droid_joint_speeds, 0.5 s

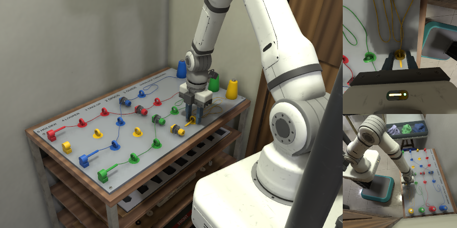R joints 8 40 119 1 21 65, 509 -63 17, 0 1 -100, -96 -27 0, 35. Torso joints 500. Base. Camera -237 520 649, 70 -46 -55, -53 -85 2

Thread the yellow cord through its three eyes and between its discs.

[-0.06, -0.02, 0.04, 0.00, -0.02, 0.06, 0.68, 0.000, 0.000, 0.000, 0.000]
